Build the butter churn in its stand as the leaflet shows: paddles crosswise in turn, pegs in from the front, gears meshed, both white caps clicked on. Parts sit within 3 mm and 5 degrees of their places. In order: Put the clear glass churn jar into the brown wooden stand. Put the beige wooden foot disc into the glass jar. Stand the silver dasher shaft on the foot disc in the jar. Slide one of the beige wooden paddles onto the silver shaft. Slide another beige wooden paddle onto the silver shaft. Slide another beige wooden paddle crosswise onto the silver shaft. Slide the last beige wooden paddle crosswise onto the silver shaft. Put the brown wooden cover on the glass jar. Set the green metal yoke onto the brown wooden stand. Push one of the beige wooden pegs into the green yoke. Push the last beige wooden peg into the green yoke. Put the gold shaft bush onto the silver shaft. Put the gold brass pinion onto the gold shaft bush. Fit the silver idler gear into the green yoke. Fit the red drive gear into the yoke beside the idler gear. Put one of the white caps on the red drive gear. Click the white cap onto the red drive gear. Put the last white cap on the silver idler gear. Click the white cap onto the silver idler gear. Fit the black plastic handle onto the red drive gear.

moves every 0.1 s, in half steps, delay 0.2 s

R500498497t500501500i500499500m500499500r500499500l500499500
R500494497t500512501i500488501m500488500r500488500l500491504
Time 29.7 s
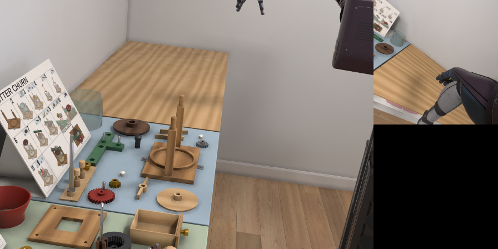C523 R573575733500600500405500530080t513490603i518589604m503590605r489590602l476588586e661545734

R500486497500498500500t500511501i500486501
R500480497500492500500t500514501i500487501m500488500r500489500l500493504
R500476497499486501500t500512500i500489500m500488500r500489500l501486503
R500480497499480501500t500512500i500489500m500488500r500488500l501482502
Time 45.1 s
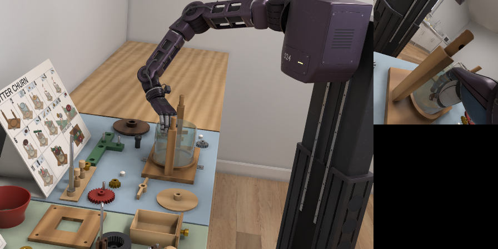C523 R501662608508597479561478423000t512535604i518549604m503544604r489546602l477553591e518574657

R504500499m500488493
R503496500
Rm499489494r501497498
Rm497491496
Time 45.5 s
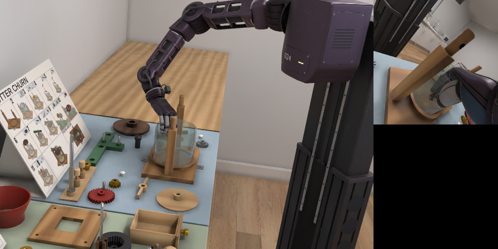C523 R501662608508597479561478423000t513535604i518549604m507545605r489546603l477553591e518575657

Rm497491495r501496498
Rt500528484m500488493
R503496497
R503500497500500500500t499518492i500496499m501492496r500497499
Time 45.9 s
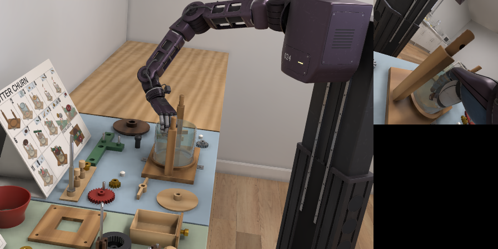C523 R501662608508597479560478423000t512535603i518549604m502545605r490546602l477553591e518574657

Rt500503499i500499500m502499500r500499500
Rt500498500i500502500m502502500r500502500l500502500
Rt500497500i500504500m501504500r500504500l500504500
Rt500491500i500509501m500510500r499511500l500508500
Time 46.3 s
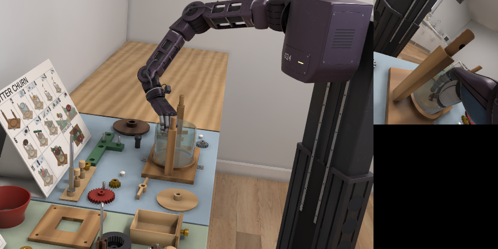C523 R501662608508598479560479423002t513533604i518550604m503545605r489546602l477553591e518574657

Rt500489500i500512501m501511500r500510500l500505501
Ri500512501m501508500l500501501
Rt500496500i500508500
R501494499i500500501l500499500
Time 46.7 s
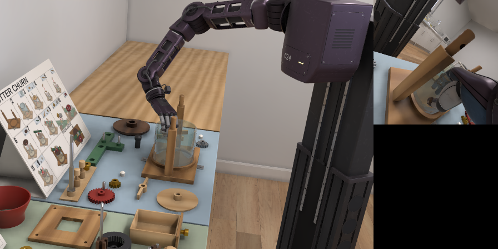C523 R501662608508597479560478423023t513523604i518562605m504556605r489557602l477560592e518575657

R501484501i500494500
R501470504i500492500
R498452510
R497434511i500497500
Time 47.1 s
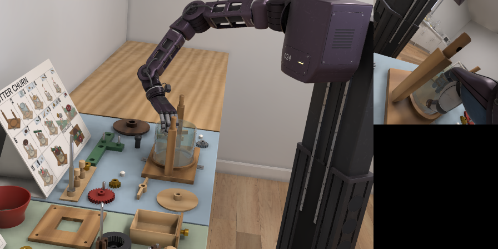C523 R501659609508597479560478423023t513522604i518560605m504557605r489557602l477559592e519573658

R497420514
R498414513
R498412510i500497499
R500420503i500499500
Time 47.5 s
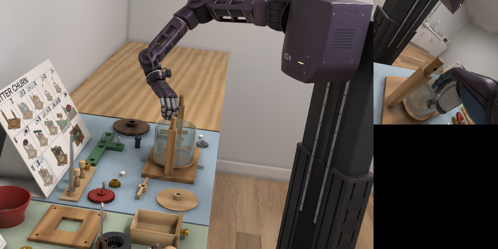C523 R500643612507597479560479423022t513522604i518557605m504557605r489557602l477559592e523564666

R500440500
R501462499
hold
hold
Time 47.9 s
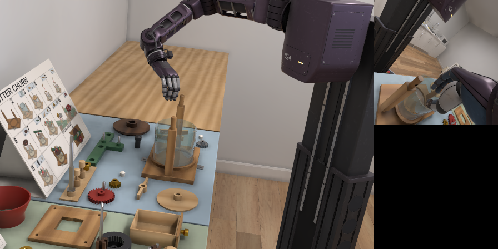C523 R500630612508597479560479423022t513522604i518556605m504557605r489557602l477559592e527560670

R501498499
R501498499
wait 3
R500500497
hold
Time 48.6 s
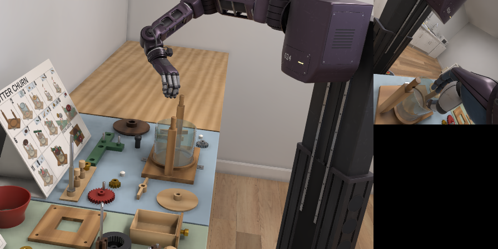C523 R500630612508597479560478423022t513522604i518556605m504557605r489557602l477559592e527560670

R500500497
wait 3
Rt500498501i500504501
Rt500489502i501513502m500508502r500494497l500497499
Rt500478501i501524501m500519502r502479482l503485493
Rt500472499i502526499m501527501r502477467l505476479
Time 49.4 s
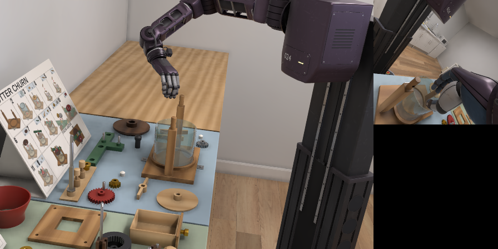C523 R500630612508597479560478423024t513521605i518559606m504557605r489557602l477558592e527560670

Rt500477497i501518497m501525498r503486462l505478466
Ri501510497m501515498r502496475l503490467
Rr500500486l501498481
Rr500500494l501500494
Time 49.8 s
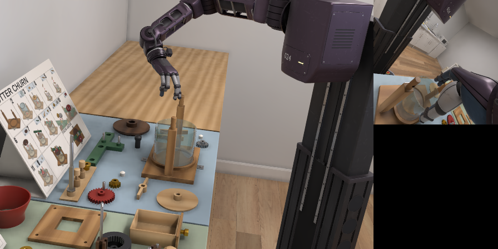C523 R500630612508597479560478423080t513493604i519585606m505586606r492534565l482532564e527560670

Rl500501497
Rl500500499
Rl500500499
Rl500500499
hold
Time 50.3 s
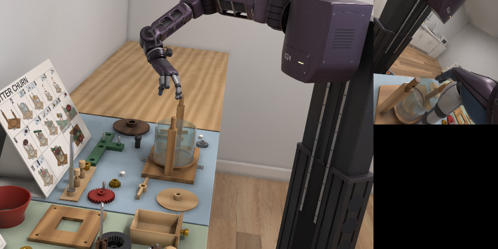C523 R500630612508597479560478423080t513489603i520587605m505589605r492534556l482533550e527560670

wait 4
R501492499
R501482499
R503468497
R503454497
R503446500
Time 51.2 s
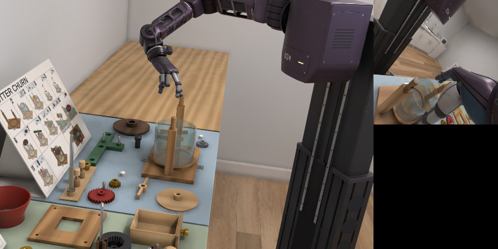C523 R500626612508597479560478423080t513489603i520588605m505589605r492534556l482533550e528559671

R501446499
R501456499
R500470497
R501486499
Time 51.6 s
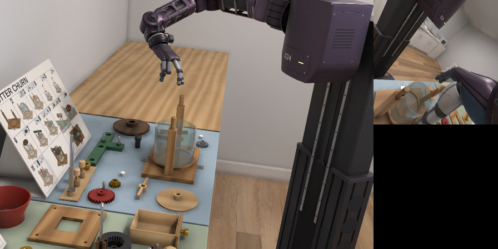C523 R500616612508597479560479423080t513489603i520588605m505589605r492534556l482533550e531557673

R503494497
hold
hold
hold
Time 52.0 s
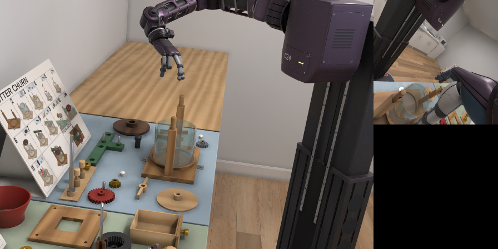C523 R500614612508597479560478423080t513489603i520588605m505589605r492534556l482533550e531556674

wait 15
R500498497499500501500
R497496489494500503500e496494496
R492494472487500507500e493494490
R485488453479500510500e487498490
R477482436469502514500e486500486
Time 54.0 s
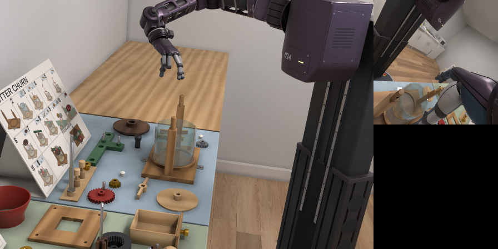C523 R499613610506596474561476424080t513489603i520588605m505589605r492534556l482533550e530555673

R467476420462506518500e482494481
R457470410456510524500e476500479
R447466403454516528500e475502474
R436466400456524532500e472500469
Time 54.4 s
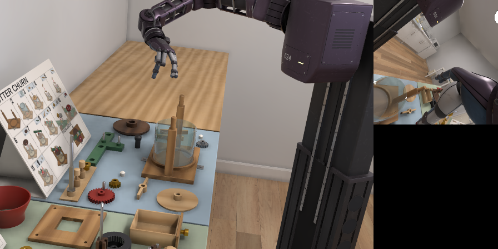C523 R491608593493586450562465430080t513489603i520588605m505589605r492534556l482533550e526555669

R426470399460532536500e469504466
R420478407470538535500e471506461
R416492417480542534500e468510456
R416512431494546528500e467512454
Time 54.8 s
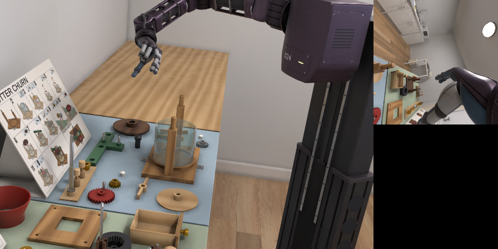C523 R475602573463565434557459428080t513489603i520588605m505589605r492534556l482533550e519556661

R426536444510546524500e467514452
R443560456527542519500e471516450
R462574464541532513500e471516445
R482570464552518510500
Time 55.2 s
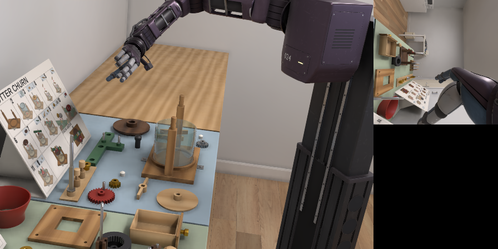C523 R458608561434559453538472412080t513489603i520588605m505589605r492534556l482533550e512558650

R499558459558504511500e468486422
R516546456559490509500e474490425
R533540459558476505500e481502435
R547534462555466499500e485502439
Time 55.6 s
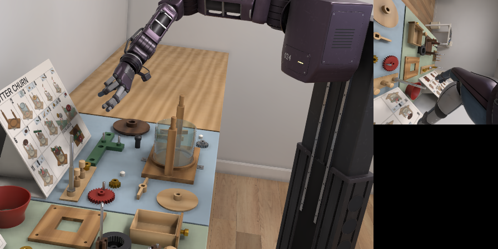C523 R456621554428567481535511407080t513489603i520588605m505589605r492534556l482533550e506557635

R557528467550462493500
R564520468544460491500
R564514471535460488500
R561510477528462486500
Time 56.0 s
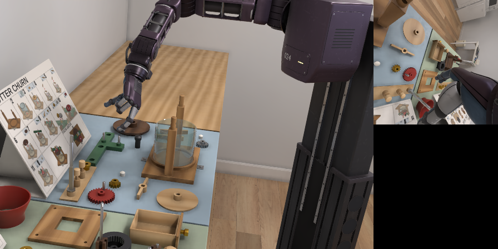C523 R467628547434574488558540429080t513489603i520588605m505589605r492534556l482533550e503556622

R554506481521466488500
R547502485517472489500
R534500489511480492500
R521500493506488494500
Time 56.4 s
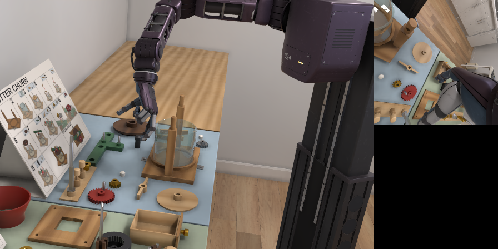C523 R479630543444582486576544453080t513489603i520588605m505589605r492534556l482533550e503556615

R510498496503494497500
hold
hold
hold
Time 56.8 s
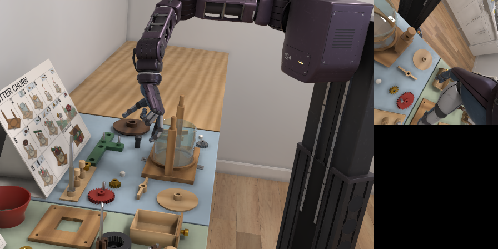C523 R481630542447584486580543459080t513489603i520588605m505589605r492534556l482533550e503557613

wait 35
R511510497501498496500t500516502i500489501m500490500
R523524495503496492500t500517502i500488501m500488500
R540544492507490485500t500515501i500489500m500488500e500510466
R554562489510486479500t500510500i500491500m500488500
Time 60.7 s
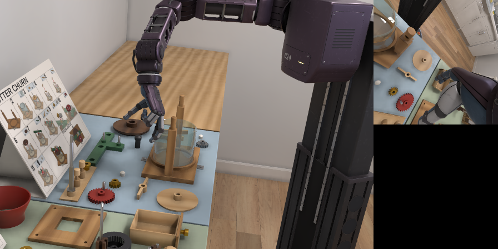C523 R483633542450585486582541460067t513501605i520579606m505581605r492534556l482533550e503559613

R562574487512484475500t500509500i500490500m500488500
R569582485512482469500t500506500i500490500m500490500
R572586485513482468500t500504500i500497500
R571586487514482469500t500502499i500499499m500498499e529576441
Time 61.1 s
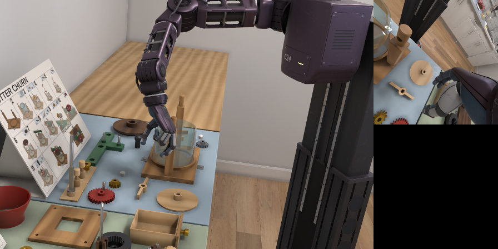C523 R496648540468594488592528473043t513512605i520567606m505567605r492534556l482533550e504568604

R565580487513484473500t501511498i500495499m500495499r500500498l500500499e535570441
R552568488510488479500t500502500i500497500m500498500r500500499l501500500e536562448
R534550492506492486500t500498500i500499500m500500501e530548462
R518532496503496492500r500500501l500500501
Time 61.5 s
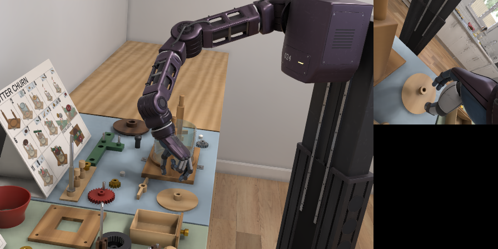C523 R509665537489599494598510486031t513519604i520563605m505563605r492534555l482533549e511584592

R510514499i500501500
Rt500499500
R503500500
hold
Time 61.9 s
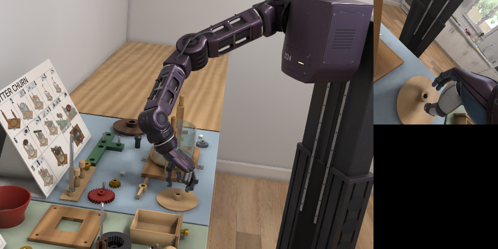C523 R512669537493600496599506488038t513514604i520564605m505564606r492534556l482533550e514588589

hold
R501510501
R500520503501500501500
R500528503
R500528503t500505500i500495500m500494499
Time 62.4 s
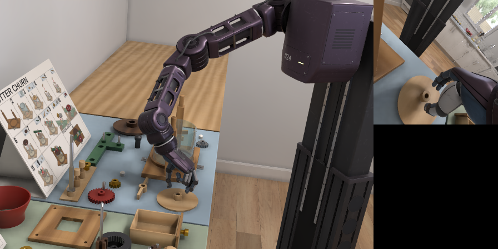C523 R512671537493600496599507488038t513514604i520564605m505564606r492534556l482533550e515589588

R501522501
R503514500t500505500i500495500
Rt500504500i500495500m500495500
R501502499t500504500i500495500
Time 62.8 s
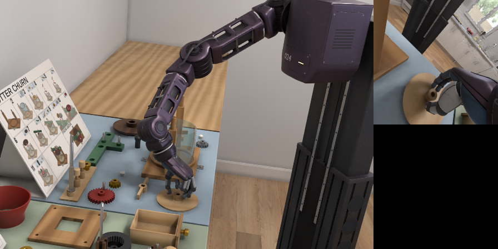C523 R511676538493600496599507488028t513518604i520560605m505559605r492534556l482533550e518593586

Ri500495500m500496500
Rt500504500i500495500m500495500
Rt500504500i500495500
Rt500501500i500499500m501500500
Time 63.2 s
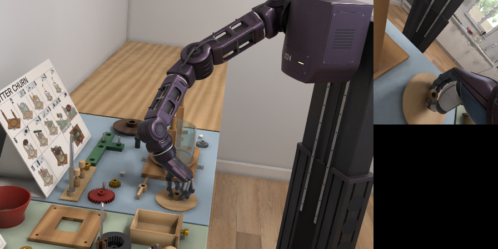C523 R511677538492600496599507488020t513521604i520554606m505555605r492534556l482533550e518593586

Rt500508498i499497499m500498499r500500499l500500499
R503494500t501515495i499494497m500495497r500500497l501500498
R503482500t501518494i499492497m500492496
R501462501l501501498
R503438506500502500500t502516495i498490497m500491496r500500498l501500498e463448534
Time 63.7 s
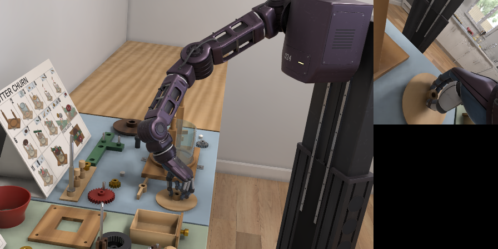C523 R511676538492600496599507488017t513524604i520553605m505554605r492534554l482533549e517592587

R504416510500504500500m499491497r500500498e456432543
R504400513500506500500r500500498l500500498e458424549
R504394516500506500500r500500498l500500498e466424548
R504388516500506500500e471422548
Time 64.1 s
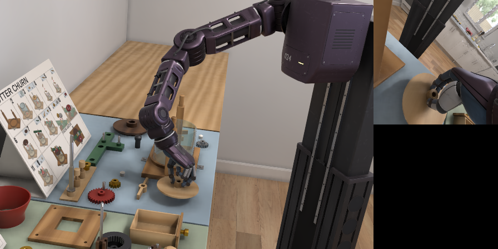C523 R511662539492600496599508486016t513524604i520553605m505554605r492534552l483533547e509579595

R507390516500506497500r500500498l500500498e478426544
R505388514500508497500
R505394520501508499500
R504400530501508499500r500501499l500501499
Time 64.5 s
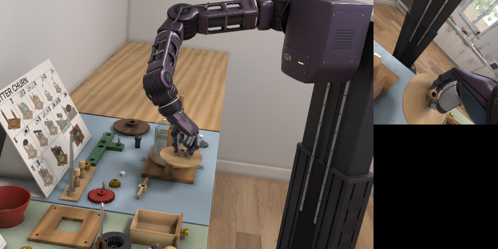C523 R512639543491600496598508481016t513524604i520553605m505553605r492534549l482533544e504564605

R501416547501508499500e498444558
R499436565500508500500e503450575
R498456583500508500500r499501499l500501499
R496474599501508499500
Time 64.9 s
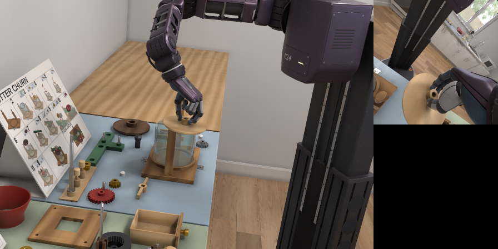C523 R512620550491600497597508476016t513524604i520553605m505553605r492534548l482534543e503552618

R490490605501506499500
R487500607501506499500e529500598
R488512599501506499500e530506585
R489528586500506500500e530514574
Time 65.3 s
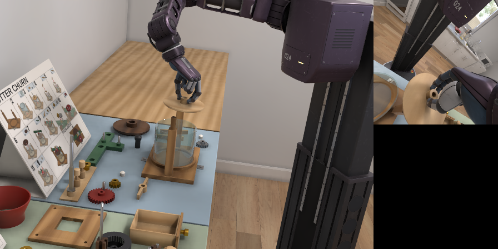C523 R510615571491600497595507470016t513524604i520553605m505553605r491535547l482535543e508550640

R492550566500504500500e523524553
R495574549503506500500e512532527
R498584530503506500500e503534509
R498582518500504500500
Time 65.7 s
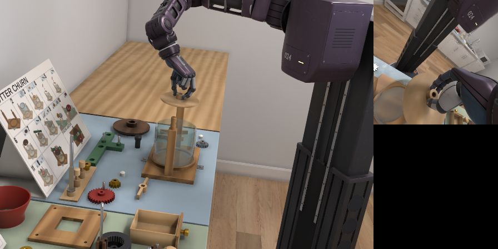C523 R508623588492600497594507466016t513524604i520553605m505553605r491535547l482535543e512555651

R501564510500504500500
R503542506
R503522500
hold
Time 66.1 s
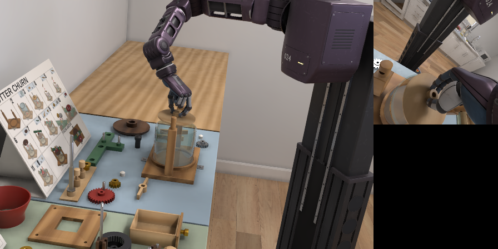C523 R507639592492600498593506463016t513524604i520553605m505553605r491535547l482535543e512561650

R501500499
hold
hold
hold
R503502500
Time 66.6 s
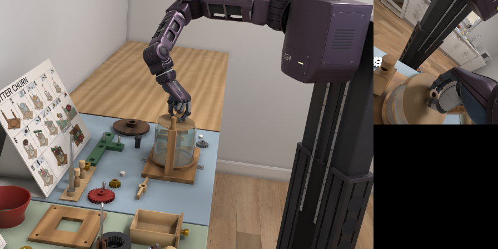C523 R507641593492600498593507463016t513524604i520553605m505553605r491535547l482535543e512562650

R503506500499500499500
R503518503499500496500
R501530504497500494500
R501548501
R503564500499500499500e495532480
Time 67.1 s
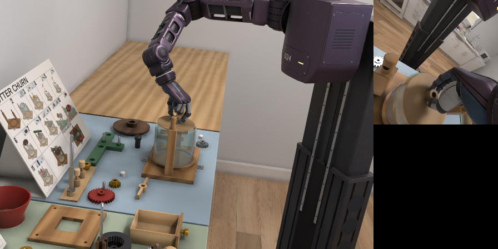C523 R507644593494600497593504463016t513524604i520553605m505553605r491535547l482535543e512564650

R503576500e493538473
R503580500e496542473
R501572499
R503562500
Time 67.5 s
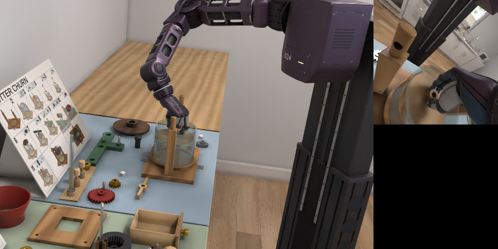C523 R507658594496600496593503463016t513524604i520553605m505553605r491535547l482535543e511572644

R501542499
R504526499
R501514499
R501508499
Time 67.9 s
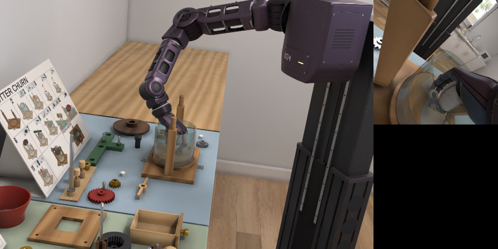C523 R507669594496600496593503463016t513524604i520553605m505553605r491535547l482535543e511579641

hold
hold
hold
Rt501508498i499495499m500495498
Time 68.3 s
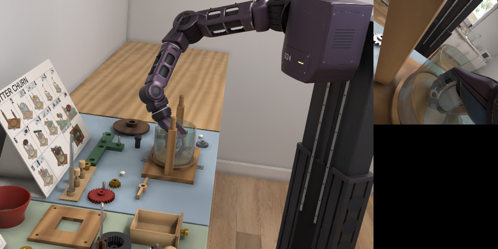C523 R507671594495600496593503463016t513524604i520553605m505553605r491535547l482535543e511580640

Rt499500500i500499500m500499500
Rt500498500i500502500m500502500
Rt500496500i500504500m500504500
Rt500494500i500509500m500508500r500500501l500500501
Rt500494500m500507500r500500503l500499504
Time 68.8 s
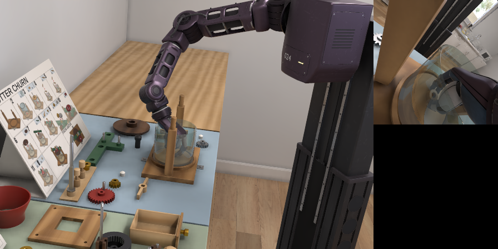C523 R507671594495600496593503463021t512521604i520555605m505555605r491535547l482535543e511580640

Rt500497500i500505500r500499503
Rr500499506
R503494500r500499504l501498503
R503484500r500500504l501499503
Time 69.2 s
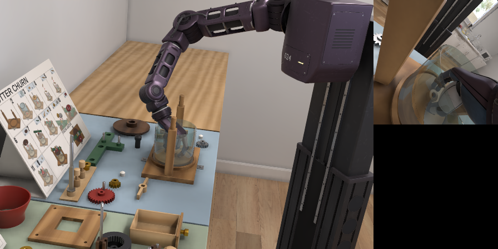C523 R507671594495600496593503463033t512516604i520562605m505562605r491534551l482534546e511580640

R501466499m501500500
R501448499
R501432499r500500501l500500501e498452524
R501422499
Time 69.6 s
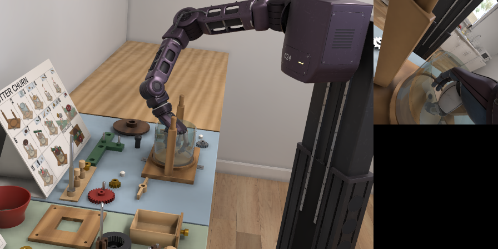C523 R507665594495600496593503463033t512516604i520562605m505562605r491534555l482533549e511576643

R500420497501502499500
R497422494501506499500
R490430487499512499500t500502500i500498500m500499500
R483444480499520499500t501508499i500496499m499496499r500500499l500500499
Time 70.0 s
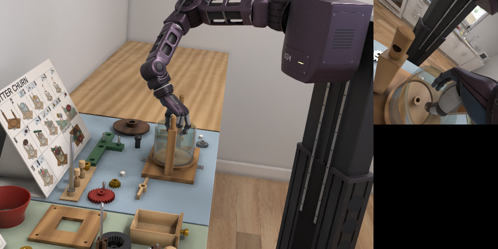C523 R507648593495600496592503461033t512516604i520562605m506562605r491534556l482532550e512566649

R475456474499528499500t500502500i500498500m500499500l501500500e499478501
R469460469499536499500t501508499i500496499m500496499r500500498l500501499
R466464466499538499500t500501500i500499500m500499500r500499500l500500501
R466468466499538499500t500508498i500496499m500496499r500500499l500500499
